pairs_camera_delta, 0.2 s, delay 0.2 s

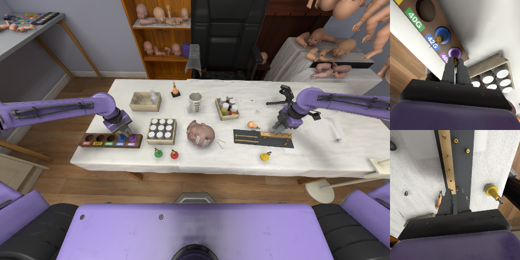R 418 -5 663, -7 53 85, -1 85 -53, 14. L -338 14 654, 0 53 85, 70 -61 38, 10. Base. Head 0 58. Camera 652, 0 -53 -85

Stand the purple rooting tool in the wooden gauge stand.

R: position x=+31 y=+4 z=+24 rotation rx=-0.1 ry=+3.5 rz=-2.2 | L: position x=-1 y=+3 z=+4 rotation rx=-0.2 ry=+30.6 rz=+49.0 grip=-10 | base forward=+0 left=+0 turn_left=+0.0 | head pan=-0.1 tilt=-0.1
